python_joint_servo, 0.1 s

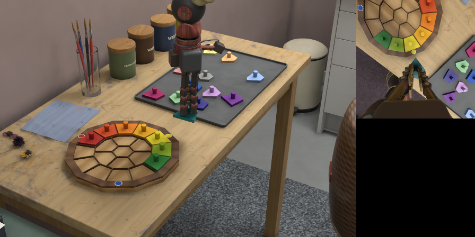R joints 3 17 30 93 -1 39 -26, 591 -27 956, 1 -1 -100, 42 -91 2, 12. Torso joints 263. Base. Camera 339 1233 1721, 18 -83 -53, -98 -21 0
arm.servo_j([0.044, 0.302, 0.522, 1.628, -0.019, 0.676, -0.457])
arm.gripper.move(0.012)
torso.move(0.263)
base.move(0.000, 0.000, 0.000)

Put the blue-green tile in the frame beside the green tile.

arm.servo_j([-0.070, 0.363, 0.497, 1.553, -0.002, 0.713, -0.714])
arm.gripper.move(0.000)
